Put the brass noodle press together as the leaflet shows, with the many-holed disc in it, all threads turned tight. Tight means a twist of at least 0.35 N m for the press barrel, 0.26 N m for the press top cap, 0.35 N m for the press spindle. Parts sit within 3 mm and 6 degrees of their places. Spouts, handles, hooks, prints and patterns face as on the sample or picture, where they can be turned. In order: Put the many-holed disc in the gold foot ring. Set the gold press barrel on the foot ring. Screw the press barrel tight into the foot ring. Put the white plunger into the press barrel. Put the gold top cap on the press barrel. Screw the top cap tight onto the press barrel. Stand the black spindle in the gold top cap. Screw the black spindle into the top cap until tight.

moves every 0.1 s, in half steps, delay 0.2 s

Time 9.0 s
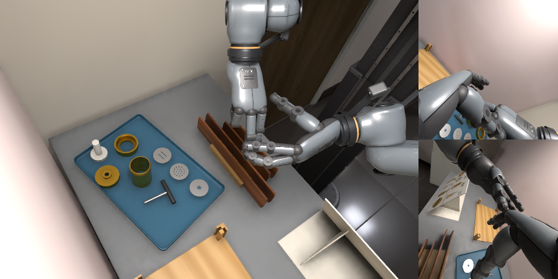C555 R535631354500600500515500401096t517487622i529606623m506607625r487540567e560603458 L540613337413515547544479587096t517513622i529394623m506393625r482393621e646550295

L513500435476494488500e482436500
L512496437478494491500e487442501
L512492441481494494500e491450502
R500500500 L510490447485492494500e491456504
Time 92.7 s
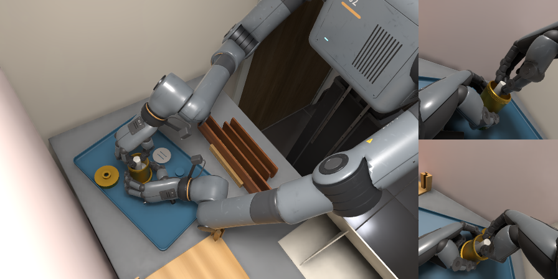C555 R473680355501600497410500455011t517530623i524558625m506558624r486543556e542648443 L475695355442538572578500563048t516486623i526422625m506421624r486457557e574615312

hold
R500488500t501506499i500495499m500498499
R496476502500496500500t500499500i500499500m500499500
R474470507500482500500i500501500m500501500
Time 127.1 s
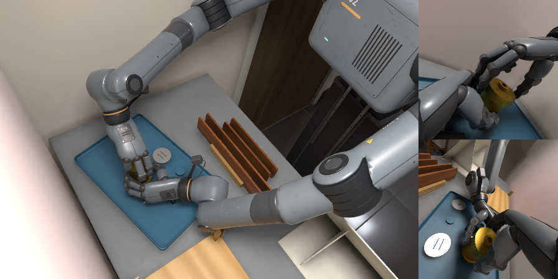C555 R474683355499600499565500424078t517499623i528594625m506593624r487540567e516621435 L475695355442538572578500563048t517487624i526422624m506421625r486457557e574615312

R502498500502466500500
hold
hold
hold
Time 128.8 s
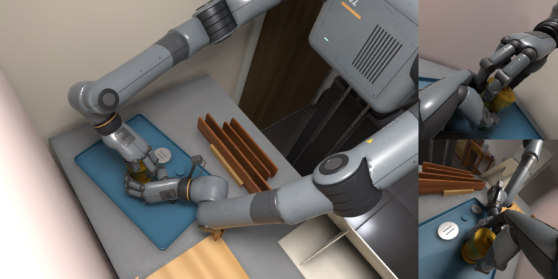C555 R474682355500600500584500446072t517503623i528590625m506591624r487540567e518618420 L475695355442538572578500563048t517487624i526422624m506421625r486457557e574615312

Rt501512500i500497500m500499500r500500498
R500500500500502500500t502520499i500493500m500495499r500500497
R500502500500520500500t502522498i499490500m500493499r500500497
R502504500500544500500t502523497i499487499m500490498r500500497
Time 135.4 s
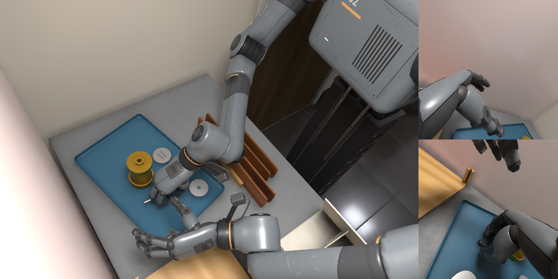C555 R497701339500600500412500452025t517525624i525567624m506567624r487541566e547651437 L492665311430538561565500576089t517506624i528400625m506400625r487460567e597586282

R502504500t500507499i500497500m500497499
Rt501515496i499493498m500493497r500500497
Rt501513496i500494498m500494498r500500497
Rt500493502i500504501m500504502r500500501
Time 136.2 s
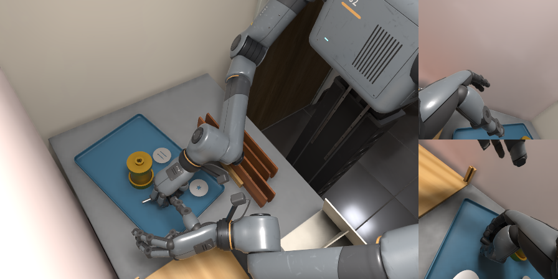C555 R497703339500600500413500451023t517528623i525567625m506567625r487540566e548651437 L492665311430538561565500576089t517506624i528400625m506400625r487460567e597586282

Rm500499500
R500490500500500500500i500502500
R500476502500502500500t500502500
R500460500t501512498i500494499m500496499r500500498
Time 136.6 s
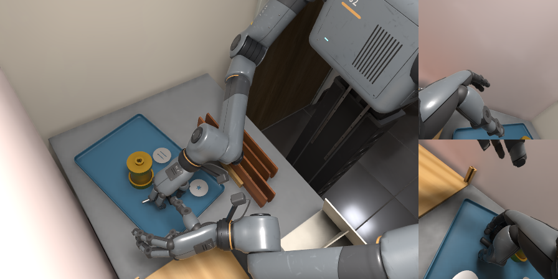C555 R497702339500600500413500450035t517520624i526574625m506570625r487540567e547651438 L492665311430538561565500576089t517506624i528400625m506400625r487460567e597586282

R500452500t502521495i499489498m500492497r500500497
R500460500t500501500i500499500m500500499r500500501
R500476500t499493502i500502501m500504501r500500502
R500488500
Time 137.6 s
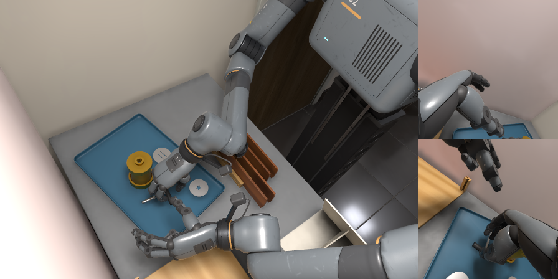C555 R497692339500600500413500451029t517524624i526570625m506569624r487540567e546650438 L492665311430538561565500576089t517506624i528400625m506400625r487460567e597586282

R496540498500506500500e500498494
R496548498500506500500e504500490
R500540498500506500500e502500494
R500524500e494498498
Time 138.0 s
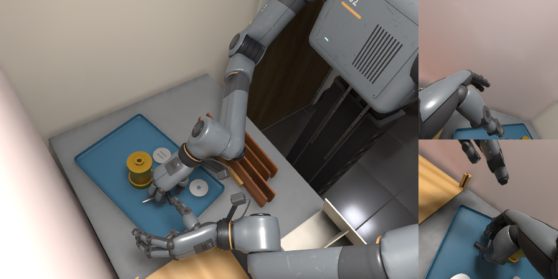C555 R496697339500600500412500453029t517524624i526570625m506570624r487540567e546650437 L492665311430538561565500576089t517506624i528400625m506400625r487460567e597586282

R500510502500502500500e494498502
R500504502
hold
hold
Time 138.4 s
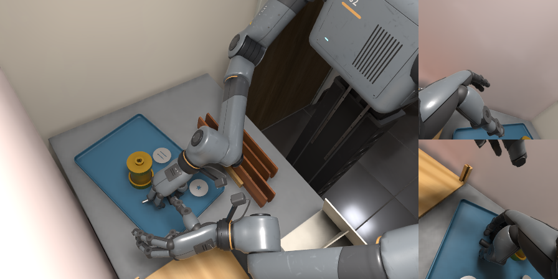C555 R496702339500600500410500456029t517524624i526570625m506570624r487540567e546650436 L492665311430538561565500576089t517506624i528400625m506400625r487460567e597586282

R500504500t500505500i499494500m500495500
R502504498
R502504498502498500500t500505500i499493500m500495500
Rt500505500i499493499m500495500
Ri499493499m500495500
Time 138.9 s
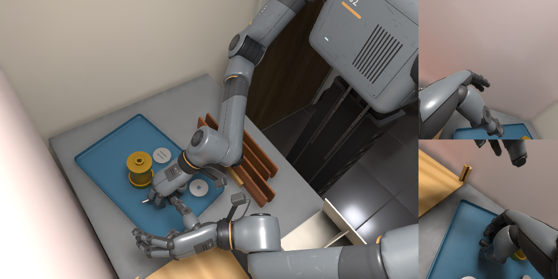C555 R496702338500600500410500456021t517527624i525566625m506565625r487540567e546650436 L492665311430538561565500576089t517506624i528400625m506400625r487460567e597586282

R502504502500498498500t500505500i499494500m500495500
Rt500505500i500496500m500495500
Rt500506500i500499500m500495500
Rt500503499i500498499m500499499
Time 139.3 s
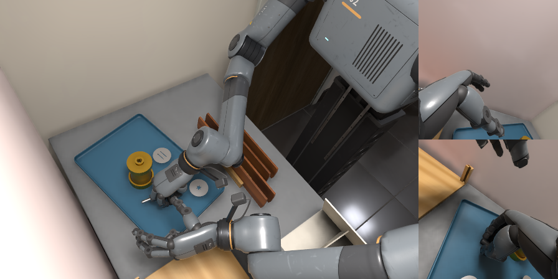C555 R496702338500600500411500455012t516531624i525559625m506560625r487540567e546650436 L493665311430538561565500576089t517506624i528400625m506400625r487460567e597586282

Rt501509497i500495498m500497498r500500499
Rt502516494i499491497m500494496r500500497
Rt502520493i499490497m500492496
Rr500500497
Rr500500497
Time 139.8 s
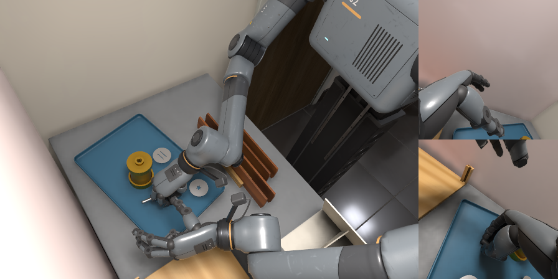C555 R496703338500600500411500455008t516533623i524557625m506558624r487540565e546650436 L492665311430538561565500576089t517506624i528400625m506400625r487460567e597586282

Rr500500497
Rr500500497
hold
R500500502r500501497
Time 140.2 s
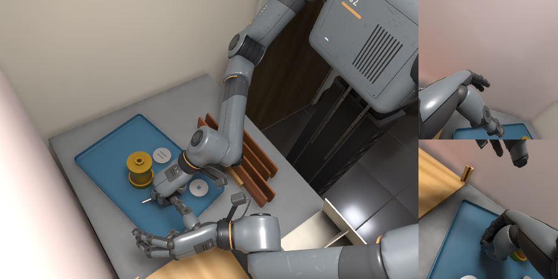C555 R496703338500600500411500455008t516533623i524557625m506557624r487540562e546650436 L492665311430538561565500576089t517506624i528400625m506400625r487460567e597586282

R500480502502496500500
R502458502502486498500
R508446506506462492500i499490496r500501498
R516446513513440486500
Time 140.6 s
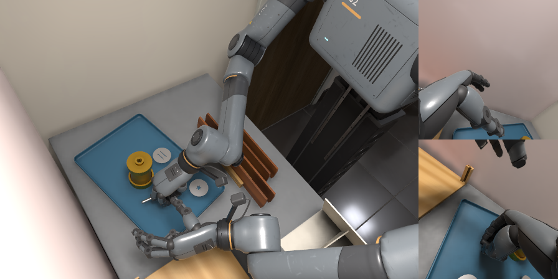C555 R496700339501600500412501452008t516533623i524557625m506558624r487541558e545649437 L492666311430538561565500576089t517506624i528400625m506400625r487460567e597586282

R519452515515428485500
R519460515517424485500
R520466513519422487500
R522464511520422491500
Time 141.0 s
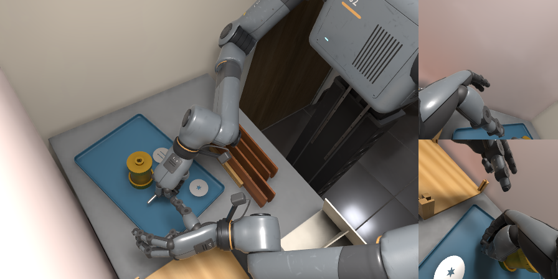C555 R500689342507599511442513420007t516533623i524557625m506558624r487542556e534643443 L492665311430538561565500576089t517506624i528400625m506400625r487460567e597586282

R524464513522424495500
R523464515522424497500
R525464515522424499500
R523464515522424501500
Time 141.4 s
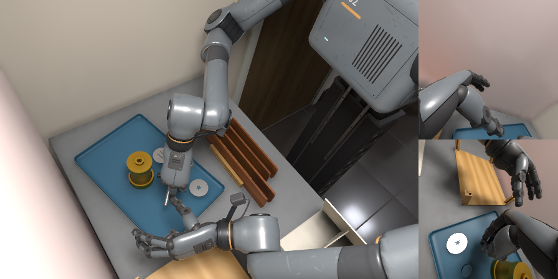C555 R505682345500596529496529404007t516533623i524557625m506558624r487542556e524634440 L492665311430538561565500576089t517506624i528400625m506400625r487460567e597586282

R511466514528428507500
R495464516533430515500
R477462519537436523500
R459462521541442534500t504518494r500501500 L500500502
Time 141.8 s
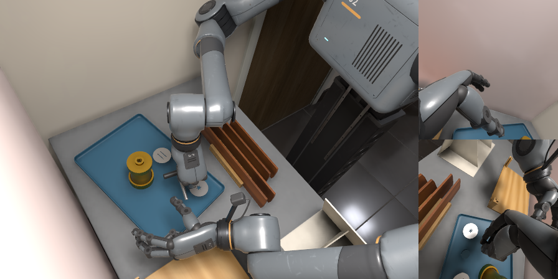C555 R507674349476588540543547423007t516533623i524557625m506558624r487542556e518624432 L492665311430538561565500576089t517506624i528400625m506400625r487460567e597586282

R451464522538446541500 L495508516500502500500
R451464526534446545500 L491518534500506500500
R451468528530448549500 L484530553500508500500
R447472530526450553500 L479538567500510500500
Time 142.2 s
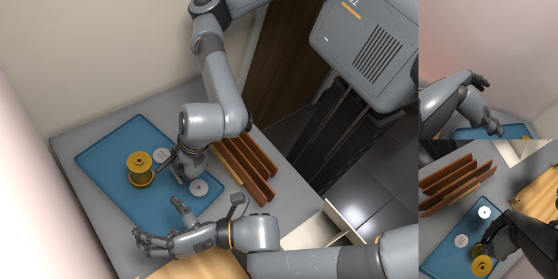C555 R499666352441568544553574459008t516533623i524557625m506558624r486543556e514616427 L492666312430538561566500575089t517506624i528400625m506400625r487460567e596587282

R441486532522456557500 L479542571500510500500
R439500532518462561500 L479544571500510500500
R453506524512474548500 L477546571500510500500
R471506515507486530500 L479548569500508500500e460542545
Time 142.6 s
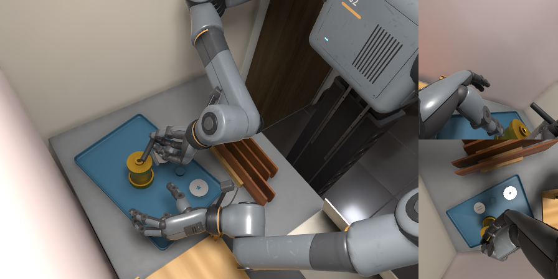C555 R486659358408529526527596492008t517533623i524557625m506558624r486543556e510608430 L488674325435537566571500570089t517506624i528400625m506400625r487460567e589595287

R488502506501494514500 L480550567500508500500e462544549
R498500502500498504500 L480550561500508500500
L486538546
L493524528500502498500
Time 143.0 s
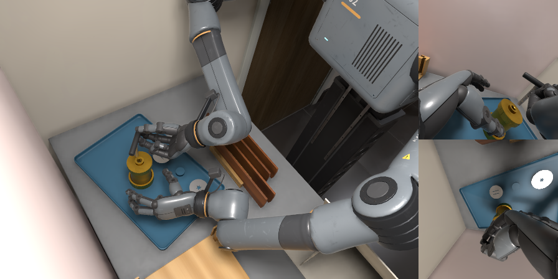C555 R478659362401502514502600500008t517533623i524557625m506558624r486543556e509607433 L483686343440537571577500564089t517506624i528400625m506400625r487460567e580607299

L498510512
hold
hold
R500500500 L494504506t500497500i500502500m500502500
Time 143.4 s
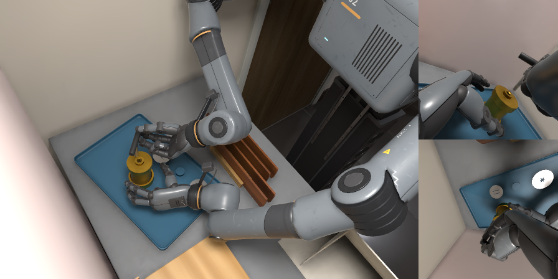C555 R478659362401502514502600500008t517533623i524557625m506558624r486543556e509607433 L481691348442537572578499563089t517506624i528400625m506400625r487460567e578610302

L488510512498500502500t500495500i499508500m500508500
L481516521t500495500i499510500m500510500
L475518523t500495500i500503500m500505500
L481516519t500495500i500503500m500503500
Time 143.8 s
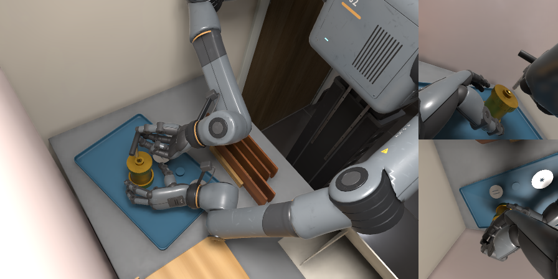C555 R478659362401502514502600500008t517533623i524557625m506558624r486543556e509607433 L479692350442537572578500563080t517502624i528406625m506405625r487460567e577613306

L490512512i500501500m500502500
Lt500484500i499509500m500509499r500499498
L498500502t500497500i500500499m500501500r500499500
Lt500502500i500499500
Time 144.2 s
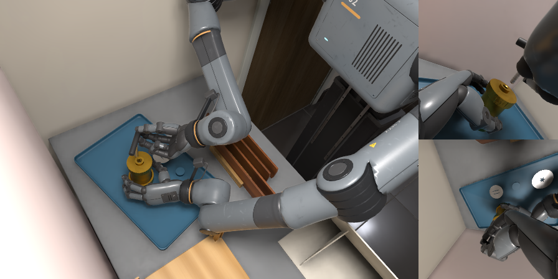C555 R478659362401502514502600500008t517533623i524557625m506558624r486543556e509607433 L476695353442537572578500563069t517496624i527410625m506411625r487460567e576616310

Lt500506500r500500501
Lt500499500i500504500m500504500
R500502500 Lt500491500i499510500m500510500
R502502498 L500500500t500489500i499511500m500512500
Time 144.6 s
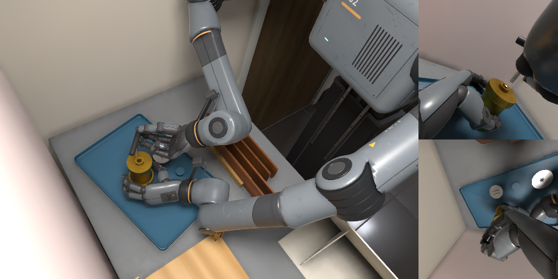C555 R478659362401502514502600500008t517533623i524557625m506558624r486543556e509607433 L475695353442537572578500563068t517495624i527411625m506411625r487459567e575616310

R502504498498500500500 L500500500500498500500t499500500i499511500m500511500
R502508498 L498500498t500493499i500501499m500501499r500500499
R502510496498500500500e500498494 Lt502476497i500506499m500506498r500500497
R504508496 Lt503459491i499512498m500513496
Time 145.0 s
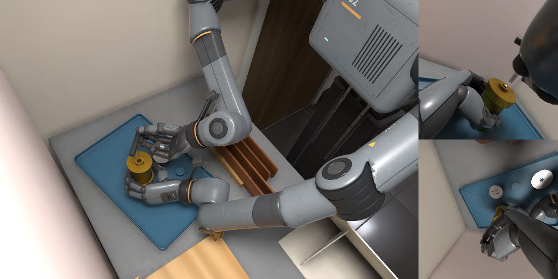C555 R478660361401502514502600500008t517533623i524557625m506558624r486543556e509607433 L476695354441538572577500563052t517491624i526423625m506422625r487459567e576616310

R502504496 Lt503460490i499515497m500516495r500500497
R502504498498500498500 Lt504457487i498521495m500522493r500500497
Li498522495r500500497
R500500500500500500500 Lr500500497
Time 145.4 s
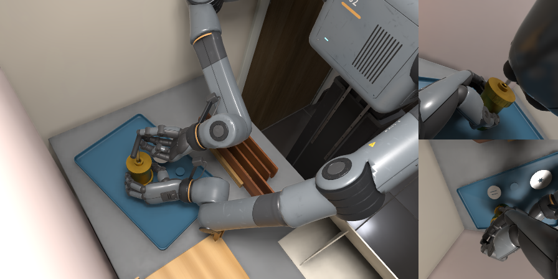C555 R479662361401503514502600499008t517533623i524557625m506558624r486543556e510607432 L475695354441538572577500563048t517487624i526422624m506421624r487459563e576616311

Lr500500497
hold
Lr500499498
R498500498
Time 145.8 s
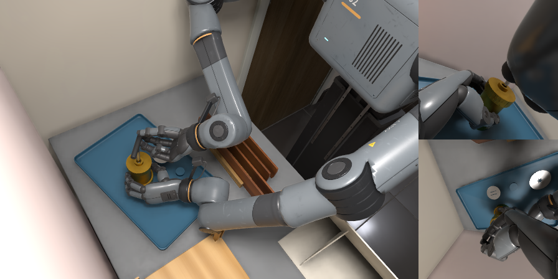C555 R479662361401503514503600498008t517533623i524557625m506558624r486543556e510607432 L475695354441538572577500563048t517487624i526423624m506422624r487459559e576616310

R496502496
R498506496500500498500 Lr500499498
R500508498
R500508500
R500508500
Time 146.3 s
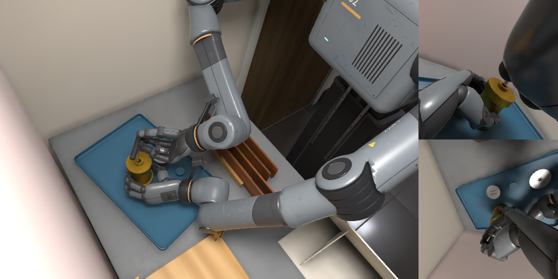C555 R479663360401504514504600498008t517533623i524557625m506558624r486543556e510608431 L475695354441538572577500563048t517487624i526423624m506422624r486458557e576616310

R500508500
R500508500
hold
R500500500 L500500500
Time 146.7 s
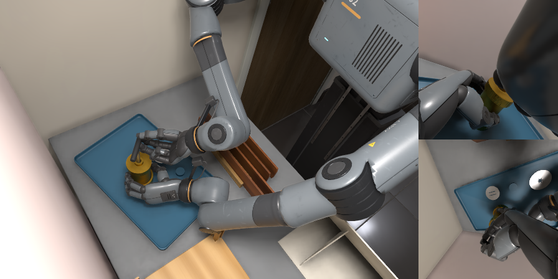C555 R479664360401504514504600498008t517533623i524557625m506558624r486543556e510608431 L475695354441538571577500564048t517487624i526423624m506422624r486457556e576616310

hold
hold
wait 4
R500500498e510526508
R502500498e519552517
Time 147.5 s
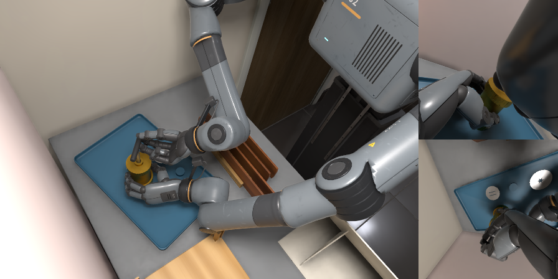C555 R479665360401504514504600498007t517533624i524557625m506557624r486543556e510608431 L475695354441538571577500564048t517487624i526423624m506422624r486457556e576616310

R502500498e529568519
Re535572517
R502500498e540568513
Re544564510
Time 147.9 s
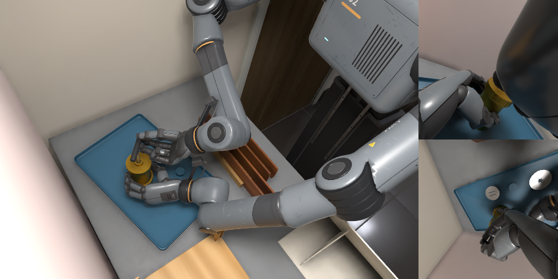C555 R478664360401504514504600498007t517533623i524557625m506557624r486543556e516622435 L475695354441538571577500564048t517487624i526423624m506422624r486457556e576616310

Re548562506
Re542550504
hold
hold
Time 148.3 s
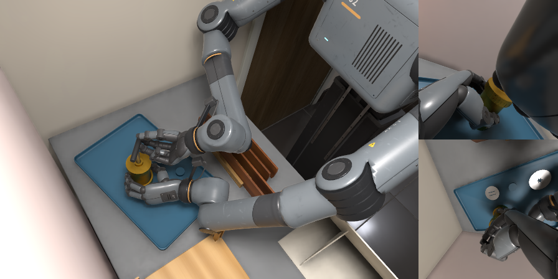C555 R478665360401504515504600498007t517533624i524557625m506557624r486543556e525634436 L475695354441538571577500564048t517487624i526423624m506422624r486457556e576616310

Rt502518494m500494497
Rt501509498i500495499m500497499
Rt500499500i500501500m500501500
hold
R502500498498498498500t500499500i500502500m500501500
R506498498493498486500t500498500i500502500m500502500
